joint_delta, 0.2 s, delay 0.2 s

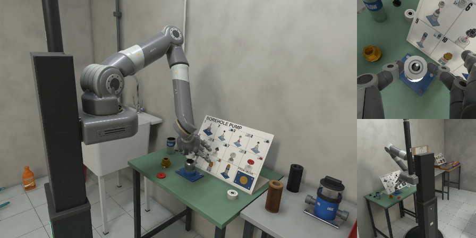R joints -22 62 -34 136 -27 -85 125, 498 42 129, 48 46 -75, 72 -69 4, 43, tips 0 -36 176, 30 95 176, 0 30 178, -30 95 177. Torso joints 937. Base. Camera -174 -838 659, 53 79 -30, 84 -55 4

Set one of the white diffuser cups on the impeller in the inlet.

R516533522480525494486485t500508498i500500500m500488497r500500500
